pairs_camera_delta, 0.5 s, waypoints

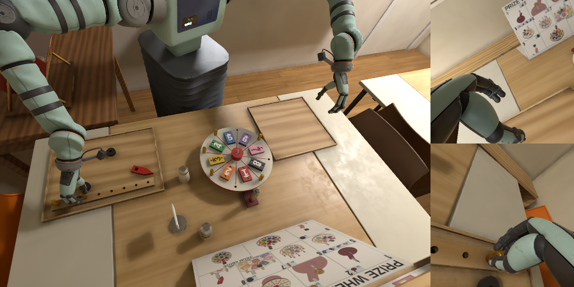R -422 163 646, -7 55 83, -23 80 -55, 8, tips 13 29 105, 17 51 105, 3 48 106. L 401 -144 743, -33 62 71, -40 -78 49, 57, tips 13 -4 104, 18 -74 105, 4 -74 105. Base. Camera 706, 7 -55 -83

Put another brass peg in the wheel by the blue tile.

R: position x=+0 y=+0 z=+0 grip=-8 thumb thumb_x=+1 thumb_y=+10 thumb_z=-3 index index_x=+0 index_y=-7 index_z=-2 middle middle_x=+0 middle_y=-3 middle_z=-2 | L: position x=+0 y=+0 z=+0 grip=+1 thumb thumb_x=+0 thumb_y=+0 thumb_z=+0 index index_x=+0 index_y=+0 index_z=+0 middle middle_x=+0 middle_y=+0 middle_z=+0
